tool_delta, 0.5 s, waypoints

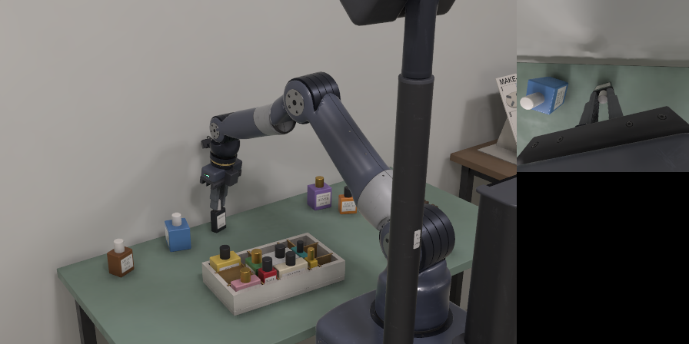R -122 818 1706, -15 98 12, 62 0 78, 17. Base. Camera 899, -1 39 92, 100 2 0

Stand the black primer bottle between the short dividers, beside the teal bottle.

R501500489500500499483 B500500500
